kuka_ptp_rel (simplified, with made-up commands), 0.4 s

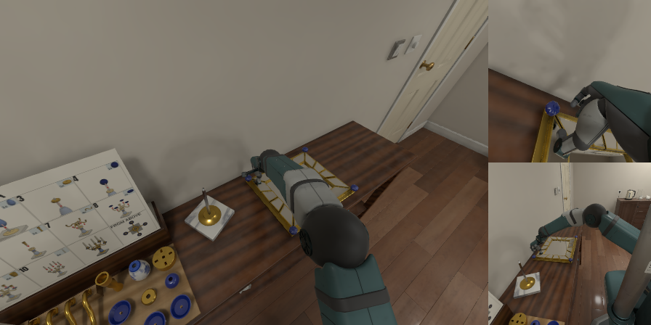R joints -67 55 65 22 0, 331 689 850, 0 1 -100, 39 92 0, 35, tips 16 14 112, 15 84 117, 6 43 74. Torso joints 561. Base. Head 57 46. Camera -16 242 1514, 38 59 -72, 84 -54 0

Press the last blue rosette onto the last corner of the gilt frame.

PTP_REL {A1 5.62, A2 -7.71, A3 5.76, A4 2.01, A5 0.03}
GRIP(44.6)
SET_thumb({thumb_x -0.9, thumb_y -2.6, thumb_z 2.6})
